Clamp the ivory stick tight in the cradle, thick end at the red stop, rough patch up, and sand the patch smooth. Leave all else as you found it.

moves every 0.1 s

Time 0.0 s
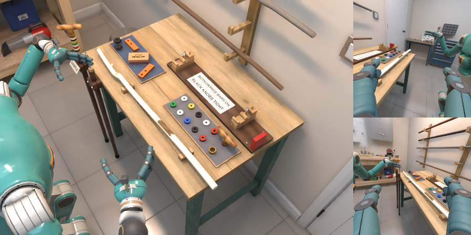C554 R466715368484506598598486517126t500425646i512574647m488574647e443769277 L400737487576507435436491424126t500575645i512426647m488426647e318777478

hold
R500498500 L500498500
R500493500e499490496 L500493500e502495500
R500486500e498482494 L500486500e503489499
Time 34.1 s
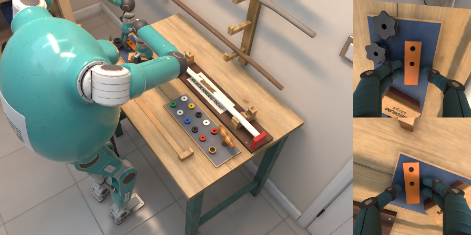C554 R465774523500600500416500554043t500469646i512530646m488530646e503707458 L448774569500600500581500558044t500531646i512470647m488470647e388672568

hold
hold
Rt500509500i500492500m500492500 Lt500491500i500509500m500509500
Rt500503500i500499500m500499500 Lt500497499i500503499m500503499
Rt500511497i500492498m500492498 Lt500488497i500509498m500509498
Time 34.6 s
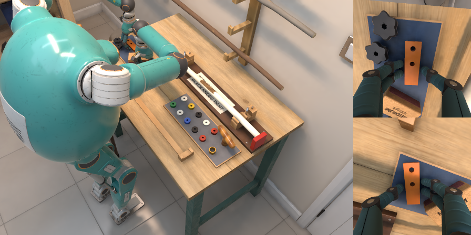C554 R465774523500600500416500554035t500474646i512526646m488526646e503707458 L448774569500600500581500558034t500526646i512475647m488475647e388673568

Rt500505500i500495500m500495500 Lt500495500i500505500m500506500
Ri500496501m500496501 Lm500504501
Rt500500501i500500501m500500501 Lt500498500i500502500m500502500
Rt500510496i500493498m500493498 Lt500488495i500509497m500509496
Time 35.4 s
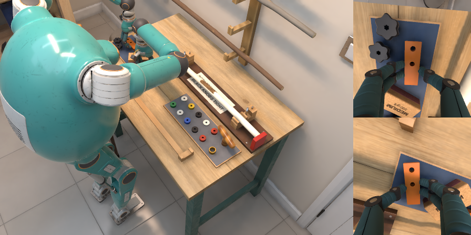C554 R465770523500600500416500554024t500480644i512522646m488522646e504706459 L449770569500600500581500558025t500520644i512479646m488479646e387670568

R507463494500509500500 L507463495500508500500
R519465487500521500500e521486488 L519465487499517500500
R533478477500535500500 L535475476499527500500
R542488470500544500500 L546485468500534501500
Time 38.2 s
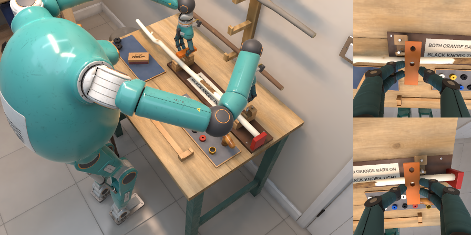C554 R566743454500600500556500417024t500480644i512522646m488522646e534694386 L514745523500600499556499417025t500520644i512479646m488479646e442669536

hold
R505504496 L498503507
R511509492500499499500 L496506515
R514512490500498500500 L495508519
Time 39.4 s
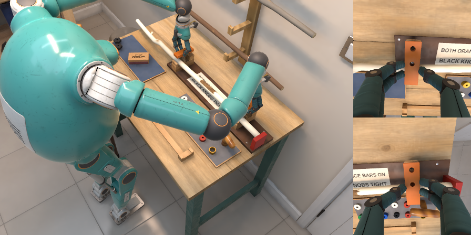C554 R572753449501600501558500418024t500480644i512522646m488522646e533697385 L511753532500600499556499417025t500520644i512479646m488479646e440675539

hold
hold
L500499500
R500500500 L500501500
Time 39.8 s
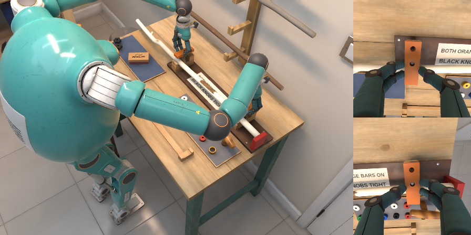C554 R573754449501600501558500418024t500480644i512522646m488522646e533698385 L511753532500600500556499417025t500520644i512479646m488479646e440675539

R500505500 L500505500
R500510500 L500509500
R500511500 L500511499
R501509500 L501509500
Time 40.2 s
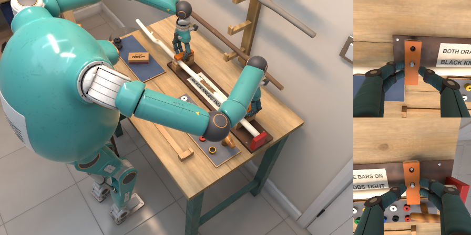C554 R573757449501600501558500418024t500480644i512521646m488522646e532699385 L511757531500600499556499417025t500520644i512479646m488479646e440677538

R501506500 L501505501
hold
hold
Rt500515494i500488496m500488496 Lt500486495i500511497m500512497
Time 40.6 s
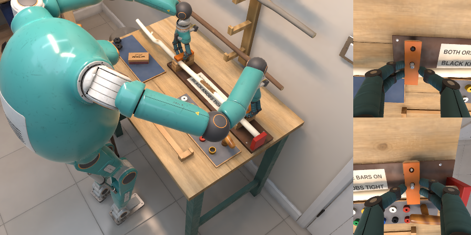C554 R573759449501600501558500418024t500480644i512521646m488522646e532700385 L512758532500600500556499417025t500520644i512479646m488479646e440678537

Rt500505498i500496499m500496499 Lt500495499i500504499m500504499
Rt500499500i500501500m500501500 Lt500501500i500499500m500499500
Rt500498500i500502500m500502500 Lt500502500i500498500m500498500
Rt500497500i500503500m500503500 Lt500503500i500497500m500497500
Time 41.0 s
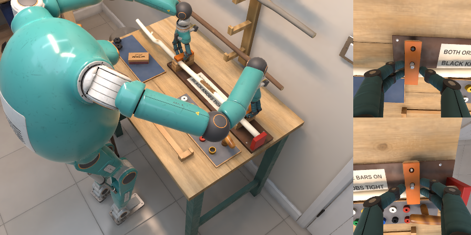C554 R573759449501600501558500418029t500478645i512524646m488524646e532700385 L512758532500600500556499417029t500523645i512477646m488477647e440678538

Rt500496500i500504500m500504500 Lt500504500i500496500m500496500
Rt500490500i500508500m500508500 Lt500509500i500492500m500491500
Lt500508500
Rt500493501 Lt500506500i500495500
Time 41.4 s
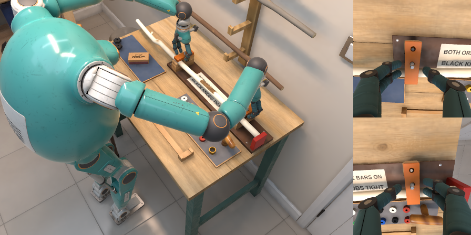C554 R573759449501600501558500418045t500469645i512531646m488531646e532700385 L512758532500600500556499417045t500531645i512470646m488469647e440678538

Li500497500
R500498500
R500488500
R498476502500499500500i500501501 L500499500
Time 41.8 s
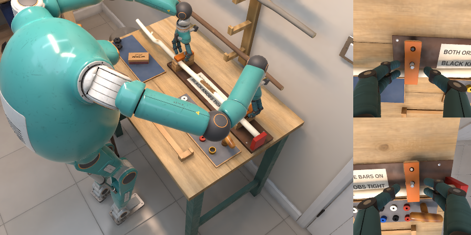C554 R573755449501600501558500419049t500466646i512532646m488532646e532699385 L512758532500600500556499417048t500533645i512468646m488468647e440678538

R489470508500498500500 L500498500
R478473516500496500500 L500496500t500501500
R466486525501487500500 L500488500
R456499533503476500500e500505510 L498479501
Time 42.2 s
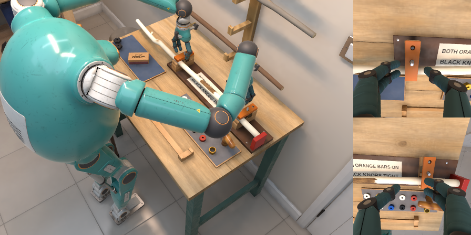C554 R561746458501600502570501428049t500466646i512533647m488532646e534697387 L512754532500600500556499417049t500533645i512468646m488468647e440676538

R452506536504465500500e499507512 L491472506500499500500
R452507536504458499500e499508514 L481472513500497501500
R452508536505456498500 L467485523500492501500
R452507536505455497500 L456499530500487500500
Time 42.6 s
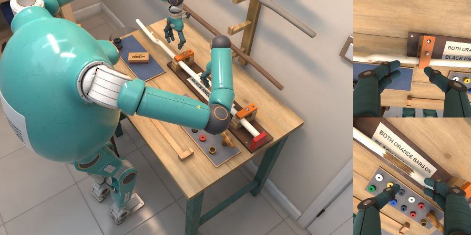C554 R539749474500599510599501484049t500466646i512533647m488532646e533700393 L501745539500600500563500423049t500534645i512468646m488468647e432668547

R452506536505455495500 L451505533500484500500
R452506535505455494500 L451505533500483501500
R452507536505455494500 L451505533500482501500e456491524
R453507535505456493500 L452505532500482500500e456491520
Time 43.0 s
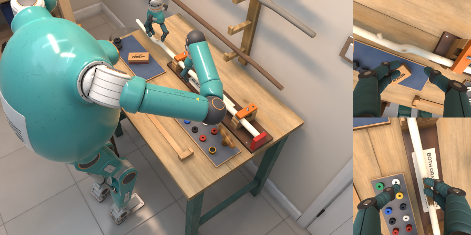C554 R518752490500598519586490550049t500466646i512533647m488532646e532704404 L479747554500600500581500442049t500534645i512468646m488468647e412664561

R452507536506456492500 L452505532500482500500
R452506537506455491500 L451505533500482501500
R452507535505456489500 L452505532500482501500
R452507535506456488500 L452506533500482500500
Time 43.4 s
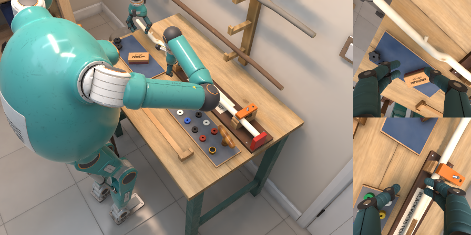C554 R499754504500596527540476588049t500466646i512533647m488532646e528707420 L460749567500600500593500464049t500534645i512468646m488468647e392662567

R452506536506457488500e488496539 L452505533500482500500
R452506536506457486500 L451505533500482500500
R452506536506457485500 L453505531500483500500
R452507536505457485500 L456505529500484501500e469496498
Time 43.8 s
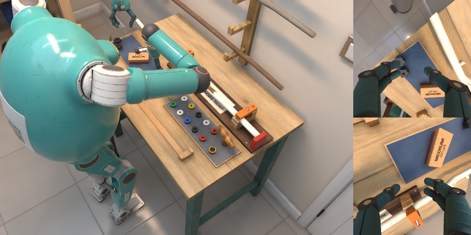C554 R477757520499593536473466590049t500466646i512533647m488532646e522705438 L439752581500600500600500490049t500534645i512468646m488468647e373661568

R452506536506457483500 L462504526500488501500e475495497
R452505536506458482500 L470503521500492500500
R452505536506459481500 L477502516500495500500
R453506536506460481500 L483502512
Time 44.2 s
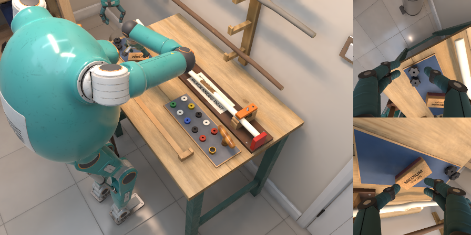C554 R453760538499589545412478543049t500466646i512533647m488532646e509700457 L424753592500600500600500505049t500534645i512468646m488468647e363660567

R453506535506462481500 L491501506
R455504534505467483500
R461504529504476487500e460489526
R467504524503485492500 L500500500
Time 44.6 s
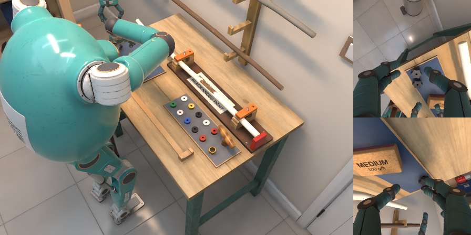C554 R434762552498586550400498500049t500466646i512533647m488532646e491695471 L422753593500600500600500504049t500534645i512468646m488468647e362660567

R474502519502493496500
R482502513501497498500
R490501507
hold
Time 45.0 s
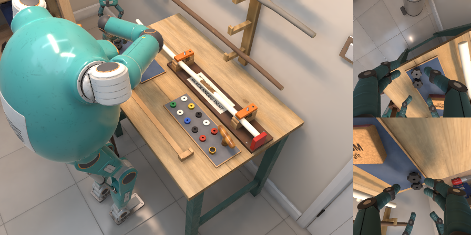C554 R427763557498586551400501495049t500466646i512533647m488532646e481695476 L422753593500600500600500504049t500534645i512468646m488468647e362660567

hold
hold
hold
R498509504497499500500
R497518508494499500500
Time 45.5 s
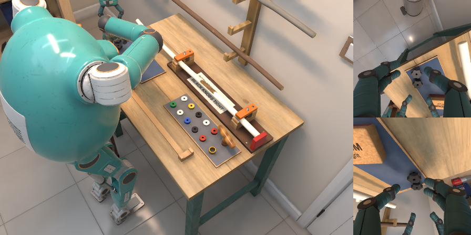C554 R427764557498587550400501494049t500466646i512533647m488532646e479695476 L422753593500600500600500504049t500534645i512468646m488468647e362660567

R496521509495499500500
R497520509497499500500
R499517508
R500512507
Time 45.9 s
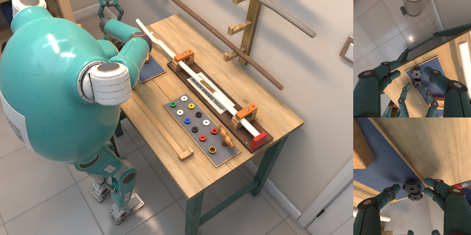C554 R426773561497589545400500493049t500466646i512533647m488532646e469699477 L422753593500600500600500504049t500534645i512468646m488468647e362660567

R500507504
R500502501
hold
hold
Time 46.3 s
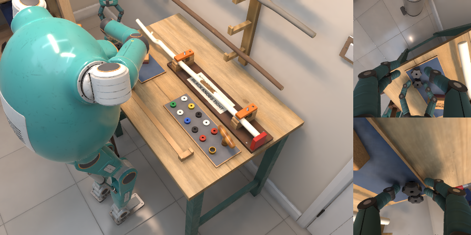C554 R426775562497589545400500493049t500466646i512533647m488532646e467700476 L422753593500600500600500504049t500534645i512468646m488468647e362660567

R500498500t500509500i500491500m500492501
R500497500t500512500i500487500m500489501
Rt500512500i500488500m500488500
R500499500t500507498i500494498m500495498
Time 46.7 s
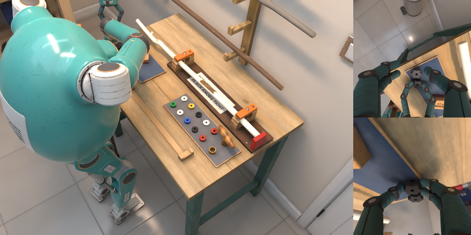C554 R426774562497589545400500493032t500475646i512524648m488524647e468700477 L422753593500600500600500504049t500534645i512468646m488468647e362660567

Rt500515494i500489496m500489496
Rt500522490i500483493m500484494
Rt500521492i500484495
Rt500522491i500482494m500481494
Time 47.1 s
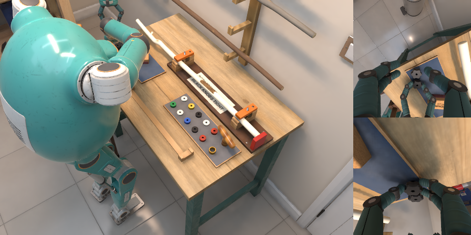C554 R426774562497589545400500493028t500478644i512522646m488524646e468700477 L422753593500600500600500504049t500534645i512468646m488468647e362660567

Rt500522491i500482494m500480493
Rt500517494i500487496m500484495
Rt500515495i500488497m500486496
hold
R500498500 L501500499500501500500
R500490500 L502500495500509500500
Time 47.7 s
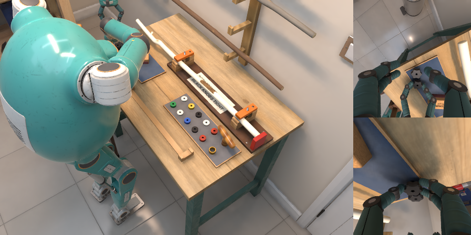C554 R426773562497589545400501493029t500477645i512522646m488524646e468699477 L423753592500600500600500502049t500534645i512468646m488468647e362660567

R500480500 L503501490500519500500
R504469497 L504504486500527500500
R511464492500501499500e528478502 L506506483500533500500
R526472481500503500500e543481495 L507507481500537500500
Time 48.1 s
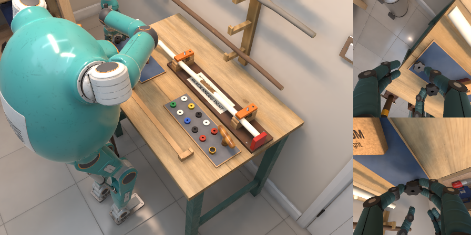C554 R429760560498589546400501494029t500477645i512522646m488524646e476693478 L425755586499600501591501459049t500534645i512468646m488468647e362661567

R539484470499503500500t500518493i500486495m500484495 L507507482499538500500
R546492465499504500500t500520492i500484494m500482494 L506506484499534500500
R547496464499505501500t500521492m500481494 L505506486500528499500e504500501
R548496463499505500500 L503504490500521499500
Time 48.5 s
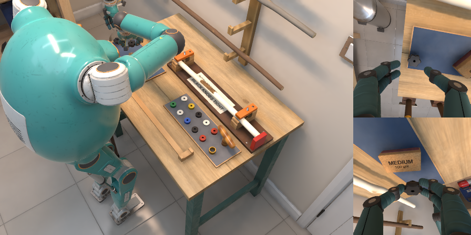C554 R450756544501589545400501501028t500477645i512522646m488524646e500689468 L427758579500600501562501421049t500534645i512468646m488468647e364662568

R546496463499505500500 L502502494500514500500
R547495464499506500500e541491465 L501501497500507500500
R548496463499506500500e539490462
R547496464500505500500
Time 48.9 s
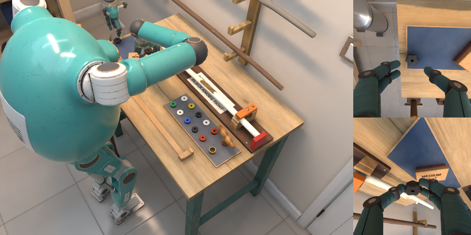C554 R471754528505589544400501509028t500477645i512521646m488523646e519686453 L428758578500600501554501416049t500534645i512468646m488468647e364661568

R546497464499505500500t500519493i500487496m500484495
R546495464499505500500t500516495i500488497m500486496
R547495464500505500500t500514495i500490497m500487496
R548495463500505500500
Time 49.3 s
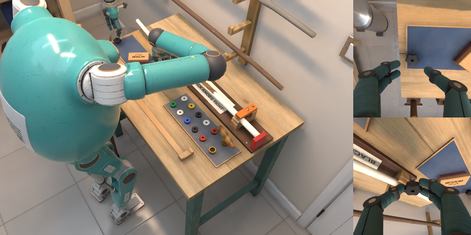C554 R492752512508589544401501517029t500477645i512522646m488524646e532682432 L428758578500600501554501416049t500534645i512468646m488468647e365662568

R547495464499506500500
R547495464499506500500
R546495464500505500500e510482450
R547494463500505499500e506480450
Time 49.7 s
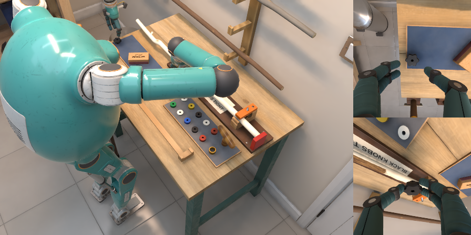C554 R513750496512590543403501525029t500477645i512522646m488524646e538676409 L428759578500600501554501416049t500534645i512468646m488468647e365662568

R547495463500505500500e502482451
R548496463500505500500e498483453
R547495463500505500500
R547494463500506500500
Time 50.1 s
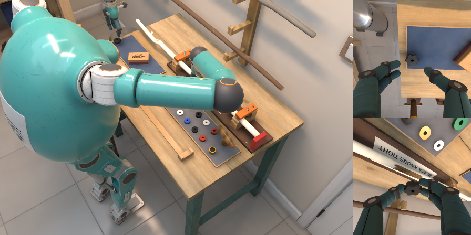C554 R534747479515589542405501533029t500477645i512522646m488524646e538668388 L428758578500600501554501416049t500534645i512468646m488468647e365661568

R546496463500506500500
R546495464500505499500
R547494463500505499500
R546495464500505500500
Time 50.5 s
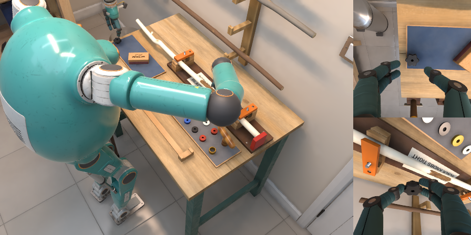C554 R555745463519589541408501540029t500477645i512522646m488524646e533662373 L428759578500600501554501416049t500534645i512468646m488468647e365662568

R544495466500504500500
R537495470500503500500
R532496474
R524497481
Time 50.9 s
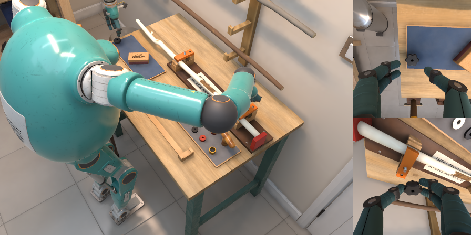C554 R571744451521589540410501544029t500477645i512522646m488524646e530659366 L428758578500600501554501416049t500534645i512468646m488468647e365662568

R518498487
R510499493
hold
hold
hold
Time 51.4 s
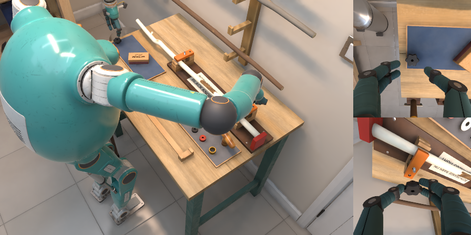C554 R574743448521589540410501544029t500477645i512522646m488524646e529659365 L428758578500600501554501416049t500534645i512468646m488468647e365662568

hold
R498509499 L500510500499500500500
R496517499e502502503 L500520500499499500500
R496520499 L500525500
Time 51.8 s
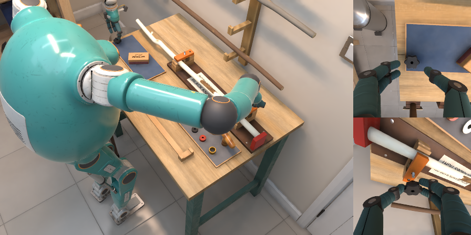C554 R573748448521589540410501544029t500477645i512522646m488524646e529660365 L428764578500600500555500416049t500534645i512468646m488468647e366664568

R498516500 L500524501500499500500
R499513499 L500521501
R500509499 L500517500
R500507500 L501509499
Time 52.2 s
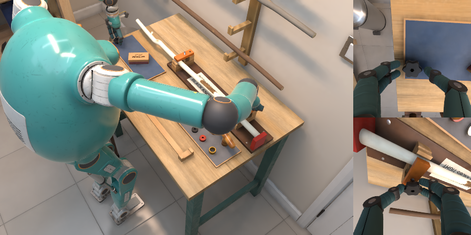C554 R573753448521589541410501544029t500477645i512522646m488524646e530662367 L428773578500600499555500417049t500534645i512468646m488468647e369669569

R500506500500502500500
R499504500500508500500
R498501500500515500500
R498500500500523500500e501506501
